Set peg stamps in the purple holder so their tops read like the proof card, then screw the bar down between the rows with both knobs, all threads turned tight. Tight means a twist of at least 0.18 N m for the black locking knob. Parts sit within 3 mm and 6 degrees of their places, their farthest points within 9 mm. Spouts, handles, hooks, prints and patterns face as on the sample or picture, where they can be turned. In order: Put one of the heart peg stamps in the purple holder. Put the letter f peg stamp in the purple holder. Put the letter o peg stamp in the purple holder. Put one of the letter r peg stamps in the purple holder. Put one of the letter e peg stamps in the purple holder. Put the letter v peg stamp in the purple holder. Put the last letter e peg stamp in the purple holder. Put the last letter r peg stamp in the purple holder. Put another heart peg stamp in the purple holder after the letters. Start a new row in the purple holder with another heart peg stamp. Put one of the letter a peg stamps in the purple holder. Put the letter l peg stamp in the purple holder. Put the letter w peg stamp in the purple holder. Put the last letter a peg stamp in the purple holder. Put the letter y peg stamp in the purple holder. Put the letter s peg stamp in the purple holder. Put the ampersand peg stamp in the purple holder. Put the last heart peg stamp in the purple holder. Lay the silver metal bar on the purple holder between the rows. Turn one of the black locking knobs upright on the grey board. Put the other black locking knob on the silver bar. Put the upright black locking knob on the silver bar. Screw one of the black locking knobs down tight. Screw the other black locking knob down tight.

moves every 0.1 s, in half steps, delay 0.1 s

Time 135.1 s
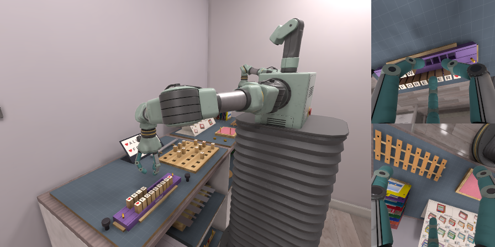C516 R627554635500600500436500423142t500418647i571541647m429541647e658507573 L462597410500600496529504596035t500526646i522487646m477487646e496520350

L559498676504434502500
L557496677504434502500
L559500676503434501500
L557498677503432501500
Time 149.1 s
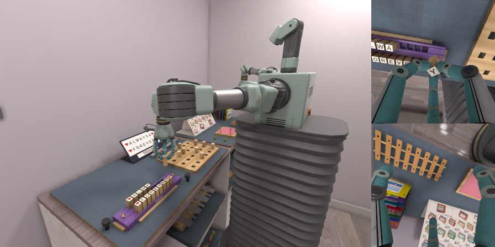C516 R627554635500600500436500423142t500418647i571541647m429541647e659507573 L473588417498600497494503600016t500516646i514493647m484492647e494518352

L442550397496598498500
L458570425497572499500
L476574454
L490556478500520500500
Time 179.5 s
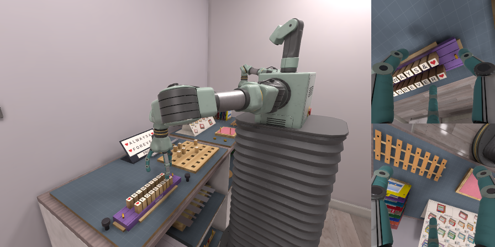C516 R627554635500600500436500423142t500418647i571541647m429541647e659507573 L471600413497600497551504586114t500566651i556468651m444468652e495520351

hold
hold
hold
hold
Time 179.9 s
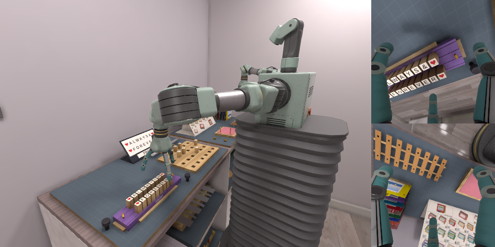C516 R627554635500600500436500423142t500418647i571541647m429541647e659507573 L471600413497600497551504586142t500582647i571459647m430459647e495520351

hold
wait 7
R486504480t500504500i497498500m503498500 L503474510502492499500t500495500i496502500m503502500
R467512459t500512500i490494500m510494500 L508454525502480499500t500488500i490506500m510506500
R440526429i490494500m510494500 L516452567503452501500t500488500i490506500
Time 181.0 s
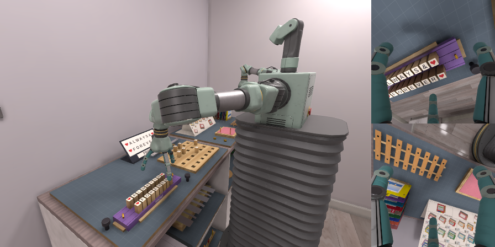C516 R626555635500600500436500424142t500419647i570540647m430540647e659507573 L471599413497600497551504586142t500581647i570460647m430460647e495520351

R417536405t500510500i491495500m509495500 L526464608503426501500t500490499i491505499m508505499e450478589
R401544386500502500500t500507500i491495500m509495500 L533482640503402501500t500493500i491505500m508505499e437480627
R392548378t500506500i491495500m509495500 L537492659504390500500t500495500i490506500m509505500
R390550374t500505500i491495500m509495500 L537498663505384501500t500495500i489506500m510505500
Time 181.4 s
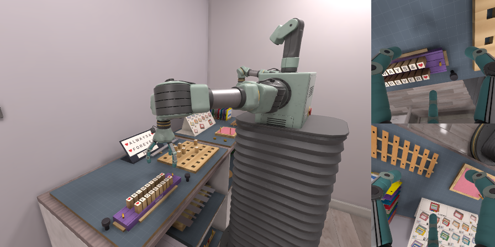C516 R616559623500600501436501424118t500433647i558534647m442533647e664510572 L473593426498600497523503597118t500567647i558467647m442467647e489517361

R391550372498502501500t500506500i491495500m509495500 L540496664505382501500t500494500i490506500m510506500
R391548369t500507500i491495500m509495500 L540496664505382501500t500493500i490506500m510506500
R391548369498502501500t500508500i491495500m509495500 L543496665504382500500t500492500i490506500m510506500
R390548370498502501500t500508500i490494499m510494499 L541498666504382500500t500492500i490506496m510506498
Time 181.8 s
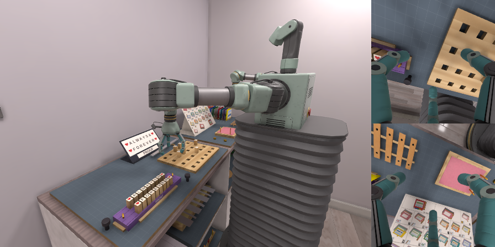C516 R599567605501600501435501424097t500440647i547527647m453527647e662515573 L479593451498600498464501593095t500560647i546474647m453473647e482517383

R388550371498504501500t500508500i490494495m510494495 L541498666504382500500t500491500i490506492m510506494
R389550373t500508500i490494491m510494491 L540498664504384500500t500491500i489506488m510506490
R390550370t500508500i489494487m511494487 L539498658504386500500t500491500i490506490m511506488
R391550372t500511494i491495490m509495490 L535498639504400500500t500489493i496502494m505502493
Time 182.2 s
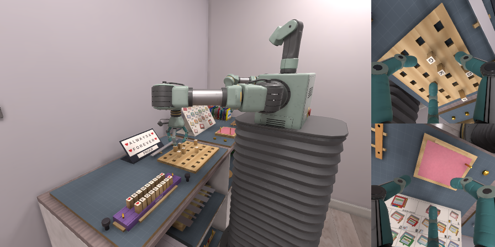C516 R582575586501600500434501425071t500450647i535520643m465520643e651519575 L485593476499600499417500556068t500550647i532481639m466481642e480522407

R390550370498502501500t500512490i496498494m504498494 L528498611502418499500t500488489i497502497m503502495
R388548371t500512488i498498498m502499498e370532492 L521498571502446499500t500488487m502501498
R388548371t500510492i499499499m501499499e365538483 Lt500491494
R390548370501502502500t500509499i491495496m509495496e363538476 Lt500497502i495503498m505503498
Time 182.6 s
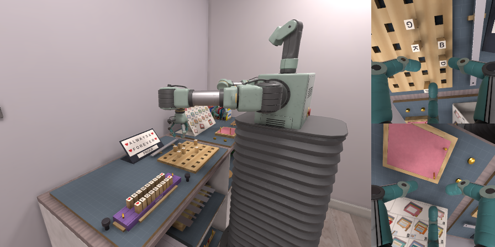C516 R565583568501600500433500426049t500464638i527516633m473516633e635524576 L489593495500600499401500513049t500535637i527485633m473484633e483525425

R394548374t500496504i499500500m501499500 Lt500502502i499500500m501501500
R408542389501502502500t500498500 L501498497t500499497
R426532413500502500500t500500496 Lt500499496i501499500m499500500
R453520444t500505495i495497497m505497497 Lt500498498i497502499m503501499
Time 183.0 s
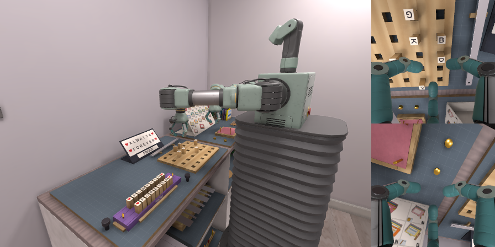C516 R549591549500600500432500426043t500467638i524514632m476514632e615530572 L490593497500600500400500508043t500533636i524486632m475486632e483525427

Rt500512494i485491491m515492491 Lt500499499i501500500m499499500
R493502488t500499499i500499500m500501500 Li499501499m502501499
Rt500498500i506503503m494504503 Lt500499499i502499501m498499501
hold
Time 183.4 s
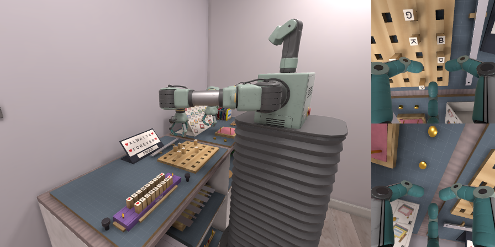C516 R543593543501600500432501427025t500475631i516509627m484509627e607532569 L490593497500600500400500508041t500530633i524486632m476486632e483525427

hold
Rm498501501
hold
R503498501
hold
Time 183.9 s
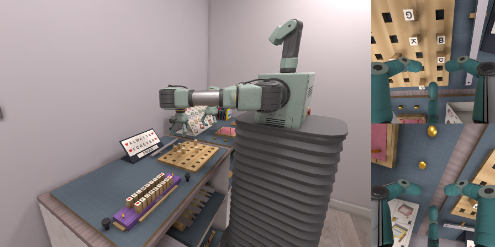C516 R542593543501600500432500427043t500470633i525514632m475515633e607532569 L490593497500600500400500508043t500530633i525485633m474485633e483525427

hold
R503498501
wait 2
B500501505
B502505519
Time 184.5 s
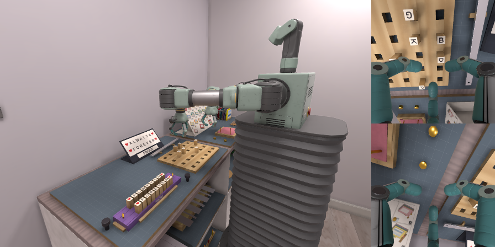C516 R543593543500600500432500427043t500470633i526514632m475515633e608532569 L490593497500600500400500508043t500530633i525485633m474485633e483525427

L501498497 B503511538
B504515553
B504517559
B504515554
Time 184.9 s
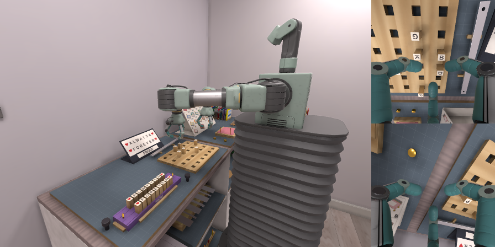C516 R531594535500600500439500421043t500470633i526514632m475515633e593532566 L482593484500600500400500499043t500530633i525485633m474485633e482525413

B503511539
B501505519
hold
hold
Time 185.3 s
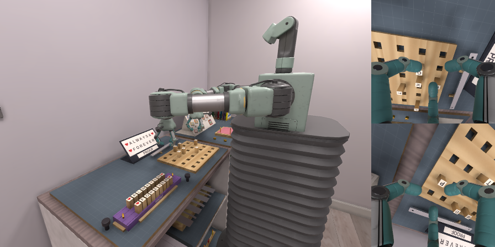C516 R515593520501600501448501414043t500470633i526514632m475515633e574532560 L473594464501600501401501487043t500530633i525485633m474485633e481525395

hold
hold
R496498493
hold
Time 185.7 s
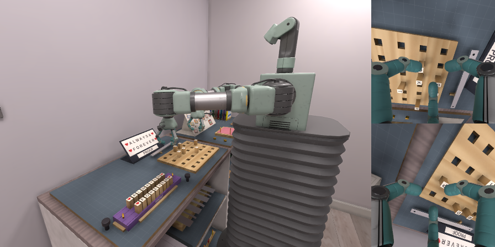C516 R517593522500600500448500415043t500470633i526514632m475515633e575532560 L474593466500600500401500488043t500530633i525485633m474485633e482525396

hold
hold
hold
hold
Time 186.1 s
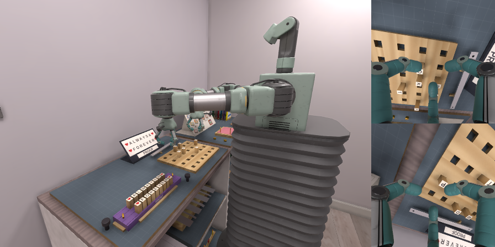C516 R516593521501600500448500415043t500470633i526514632m475515633e575532560 L474593465500600500401500488043t500530633i525485633m474485633e481525395

hold
hold
R481498507 L488502507500484500500
R455500519 L472508516500468500500
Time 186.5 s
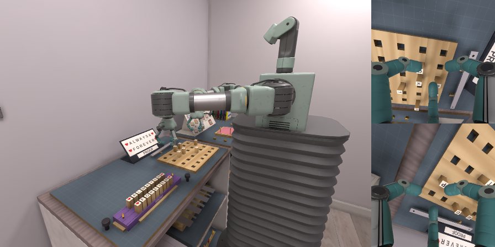C516 R516594521501600500448500415043t500470633i526514632m475515633e575532560 L474593465500600500401500488043t500530633i525485633m474485633e481525396

R418506538500498500500 L446518531500440500500
R388516554501496502500 L425524542500420500500
R371530568501494502500 L411528550500406500500
R368540572501492502500 L406530553500400500500
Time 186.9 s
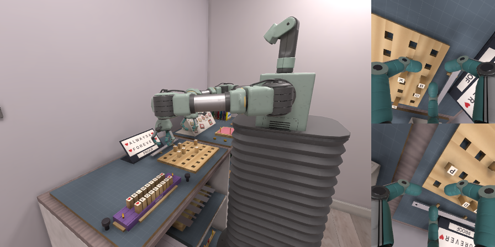C516 R504595527501600500449500414043t500470633i526514632m475515633e570532557 L466596470500600500409500460043t500530633i525485633m474485633e482528400

R382546568501492502500 L417536548501408502500
R402546559501492502500 L429540541501420502500
R419546552501494502500 L441544534499432503500
R440552540501494502500 L454552524499446503500
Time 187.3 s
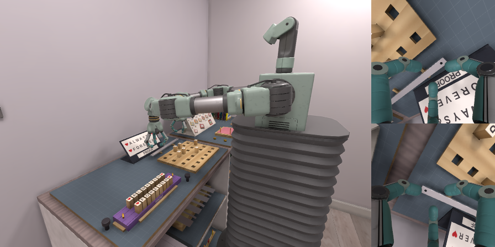C516 R486602537501600499452500412043t500470633i526514632m475515633e558534546 L453602478501600500437501422043t500530633i525485633m474485633e485533414

R458560527 L471562517499464503500
R479554515 L486558508501480502500
hold
R501516502
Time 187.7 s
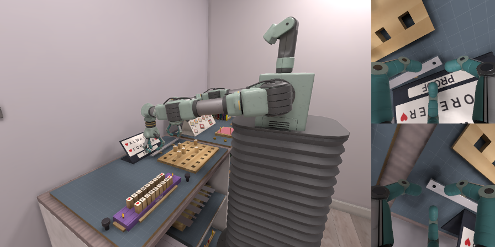C516 R479611542501600499454500411043t500470633i526514632m475515633e549538533 L447611481500600500453500412043t500530633i525485633m474485633e490538425

hold
L504498495
hold
hold
R505496497
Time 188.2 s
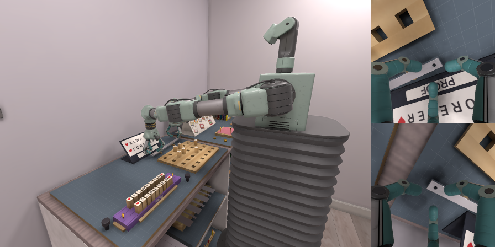C516 R479612542500600500454500411043t500470633i526514632m475515633e548540531 L447612481500600500454500411043t500530633i525485633m474485633e491540426

hold
L509496495
L509494495
hold
hold
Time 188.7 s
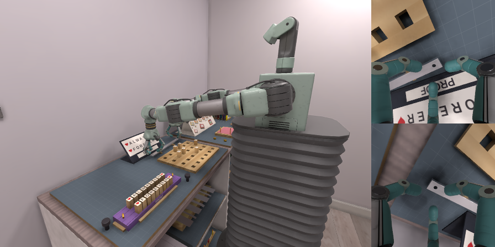C516 R478612542500600500454500411043t500470633i526514632m475515633e548540531 L447612481500600500454500411043t500530633i525485633m474485633e491540425

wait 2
R510498494500502500500 L506498494
R515502489500504500500 L507502492500502500500
R515510489 L507510492
R512520493 L508520493
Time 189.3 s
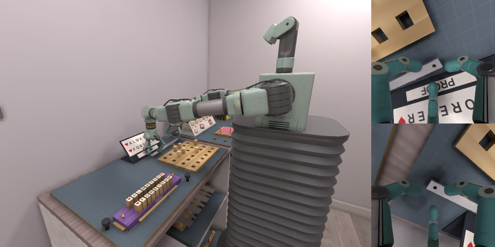C516 R479612542500600500454500411043t500470633i526514632m475515633e548540532 L448612480500600500454500411043t500530633i525485633m474485633e490540425

R509526495 L506526494
R507528496 L505528497
R506524494 L505524497
R505518497 L505518497
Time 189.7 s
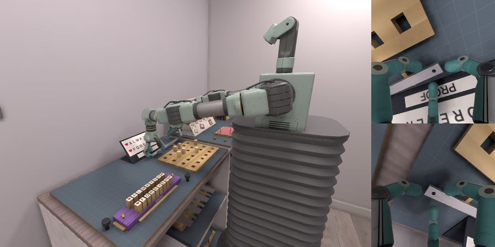C516 R480616541500600500453500412043t500470633i526514632m475515633e549542532 L448616480500600500453500412043t500530633i525485633m474485633e491542425

hold
hold
hold
hold
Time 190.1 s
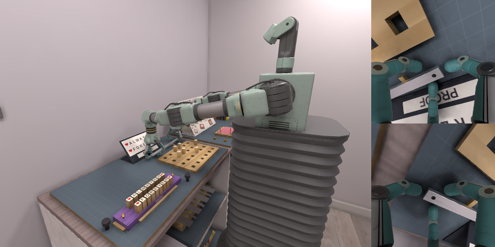C516 R480619541500600500453500412043t500470633i526514632m475515633e548544530 L448619480500600500453500412043t500530633i525485633m474485633e492544426

hold
hold
R509494495
R510494494
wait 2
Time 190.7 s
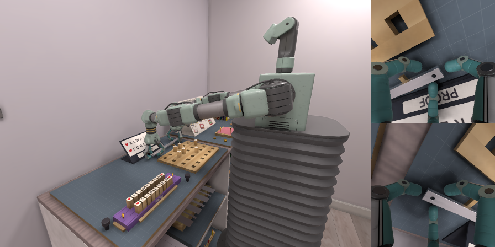C516 R480619541500600500453500412043t500470633i526514632m475515633e548544531 L448619480500600500453500412043t500530633i525485633m474485633e492544426

hold
hold
Rt500504500i498499500m502498500 Lt500496500i497501500m503501500
Rt500506500i496498500m504497500 Lt500494500i495503500m505503500
Rt500506500m504497500 Lt500494500
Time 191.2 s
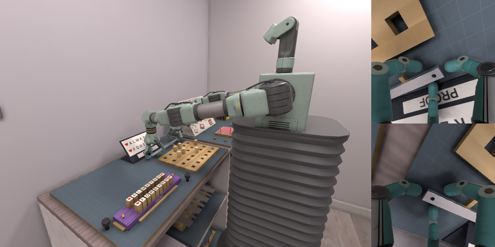C516 R480619541500600500453500412042t500471633i525514632m475515633e549544531 L448619480500600500453500412042t500529633i525486633m475485633e492544426

Rt500504500i496498500m504497500 Lt500496500i495503500m505503500
Rt500503500i496498500m505498500 Lt500497500i495503500m505503500
Ri496498500m505498500 Lt500497500i495503500m505503500
Rt500503500i496498500m505498500 Lt500497500i495503500m505503500
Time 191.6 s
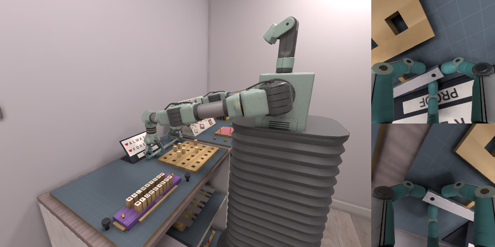C516 R480619541500600500453500412031t500477633i521512632m479511633e549544531 L448619480500600500453500412029t500523633i519489633m480489633e492544426

Rt500503500i496498500m505497500 Lt500496500i499500500m501500500
Rt500503500i496498500m502498500 Lt500500499i498501498m502501498
Rt500500499i498499499m502499498 Lt500499498i495502496m505503496
Rt500502498i496498497m505498496 Lt500497497i492505495m508505495
Rt500504497i493496495m508496495 Lt500496497
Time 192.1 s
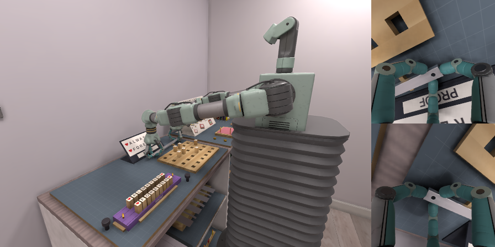C516 R480619541500600500453500412024t500480633i518510633m483510633e549544531 L448619480500600500453500412024t500521632i517490633m482490633e492544426

Rt500504497
R506486499 L505486497i493503496
R508474498 L505474497
R506458499 L505458497
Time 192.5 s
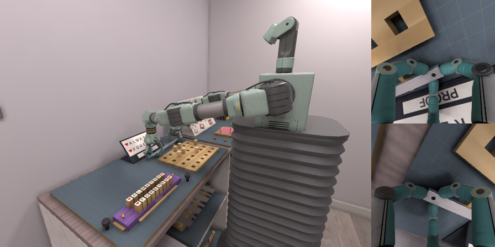C516 R480619541500600500453500412022t500480632i517509632m484509632e549544531 L448619480500600500453500412022t500521632i516492632m483491632e492544426

R507442496 L504444495
R508422482 L505424481
R510406462 L507408461
R515416422501502502500 L509416423500502500500
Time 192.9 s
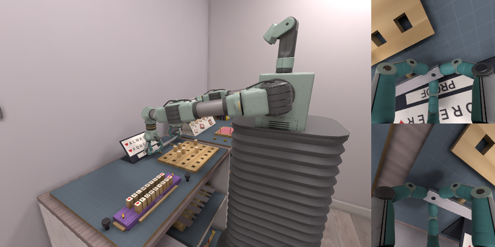C516 R480612541500600500453500412022t500480631i517509632m484509632e550540535 L448612480500600500453500412022t500521632i516492632m483491632e490540423

R520444387 L514442388
R525472356500504500500 L515472359500504500500
R524488343 L516488345500504500500
R526494337499504498500 L516494340
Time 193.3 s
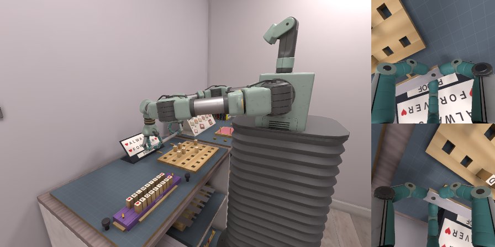C516 R482602527499600500452500412022t500480631i517509632m484509632e552534539 L449602467500600500452500412022t500521631i516492632m483491632e483534404

R526498337500504500500 L518496339499504498500
R527498336 L516496340499504498500
R526498337500504500500 L517496342
R526496337t500503499 L517496342499504498500
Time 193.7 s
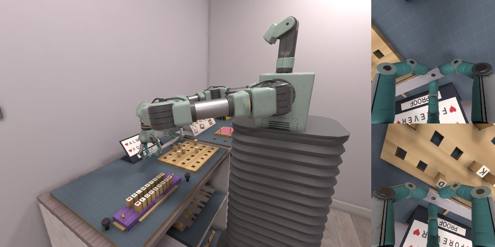C516 R485602503500600501450500413022t500480631i517509632m484509632e549536534 L451602443499600500450500413022t500520631i516492632m483491632e482533380

R526496337500504500500 L517498342500504500500
R526496337 L517498342
R527498339498504501500 L517498342500504500500
R527498339498504501500 L518496344t500497499i492502496m508503496
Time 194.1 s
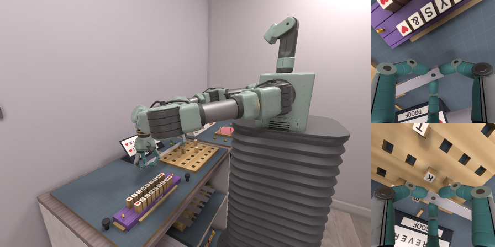C516 R488602478500600501448501414022t500480632i517509632m484509632e543537523 L453602419500600500449500414022t500521631i516492632m483491632e487532358

R528498341e466518390 L516496345497504499500
R523496357498504501500e473520393 L515496359497504499500
R519496378e479514404 L512496382
R514496418 L511496420
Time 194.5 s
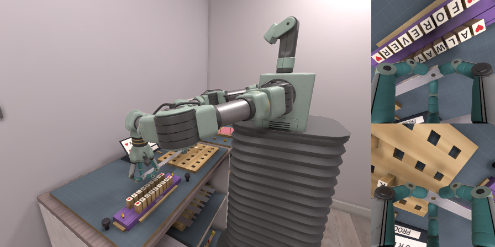C516 R491602454500600501447500415022t500480632i517509632m484509632e537539508 L454602396500600500447500415022t500520632i516491632m483491632e496530339

Rm507498496
R506498483 L506496483
R504498495500500500500
hold
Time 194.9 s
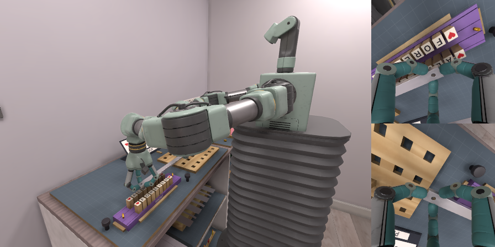C516 R493602444500600500446500416022t500480632i517509632m484509632e536540500 L455602385500600500446500416022t500520632i516491632m483491632e500529333

hold
hold
hold
R502496503 L502496503
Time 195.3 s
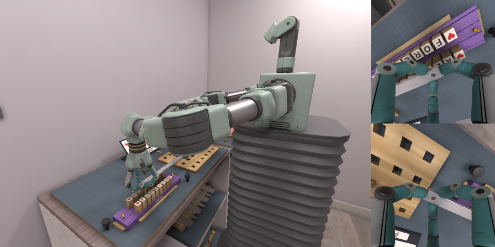C516 R493602443500600500446500416022t500480632i517509632m484509632e536540499 L455602385500600500446500416022t500520632i516491632m483491632e500529333

R500496504 L501494506
hold
R500498504
hold
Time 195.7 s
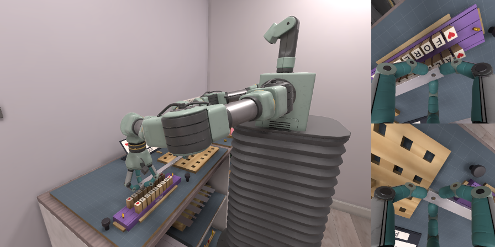C516 R492602444500600500446500416022t500480632i517509632m484509632e536540499 L455602386500600500446500416022t500520632i516491632m483491632e500529333

hold
hold
B500502500
B500510500
L503498501 B499523501
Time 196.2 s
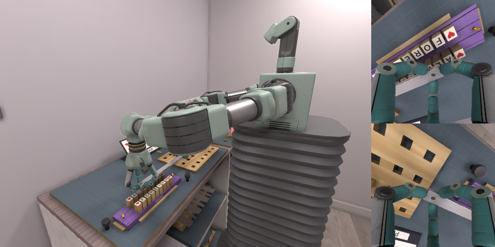C516 R492602444500600500446500416022t500480632i517509632m484509632e536540499 L455602386500600499446500416022t500520632i516491632m483491632e500529333

B499537501
B499545502
B499546502
B499539502
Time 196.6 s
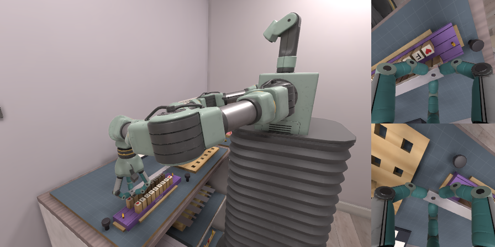C516 R486602430500600500446500416022t500480632i517509632m484509632e530540488 L449602372500600500447500415022t500520632i516491632m483491632e495529322

B499527501
hold
hold
hold
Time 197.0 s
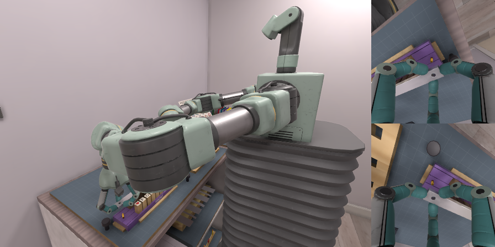C516 R481602421500600501446501416022t500480632i517509632m484509632e524540478 L444602362500600500447500415022t500520632i516491632m483491632e489529311

hold
hold
hold
hold
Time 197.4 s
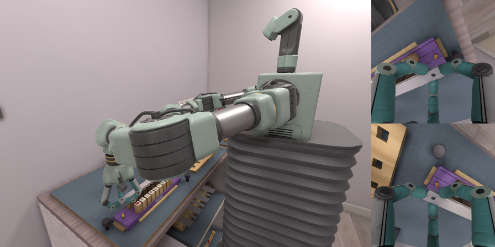C516 R482602422500600500446500416022t500480632i517509632m484509632e525540478 L445602364500600499447500415022t500520632i516491632m483491632e490529311

hold
hold
hold
hold
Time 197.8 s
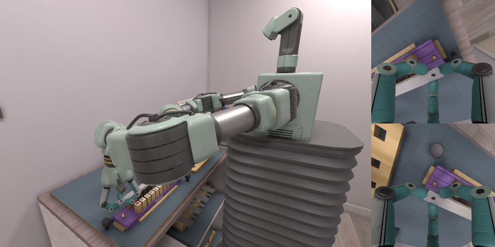C516 R482602422500600500446500416022t500480632i517509632m484509632e525540478 L445602364500600500447500415022t500520632i516491632m483491632e490529311

hold
R503500498 L503500498
R502514496 L503514494
R502526492500498500500 L506528490
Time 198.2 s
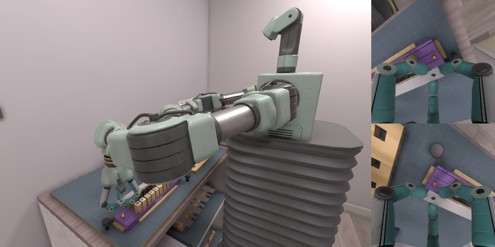C516 R482602422500600500446500416022t500480632i517509632m484509632e525540478 L445602363500600500447500415022t500520632i516491632m483491632e490529311

R502526492 L506528490
hold
hold
hold
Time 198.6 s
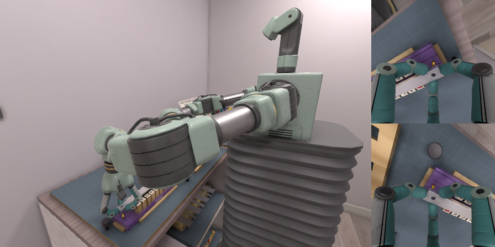C516 R481606420500600501447501415022t500480632i517509632m484509632e525543476 L445606362500600500447500415022t500520632i516491632m483491632e490530311

R504498500 L503498501
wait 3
R501498502 L503498501
R502502503 L504500502
R502506503 L502504503
R504510502 L504508502
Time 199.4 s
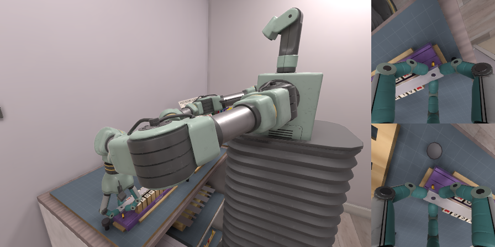C516 R481607420500600501447500415022t500480632i517509632m484509632e525543476 L445607362500600500447500415022t500520632i516491632m483491632e491530311

R503512501i493498496 L503512501
R503514501 L503514501
R503514501 L503514501m508502496
R503516501 L503514501
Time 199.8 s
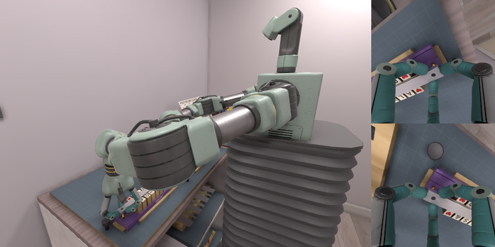C516 R481609421500600501447501415022t500480632i517509632m484509632e525544476 L445609362500600500447500415022t500520632i516491632m483491632e490531311

R503516501 L503514501
R503516501 L503514501
R503516501 L503516501
R503518501 L503518501
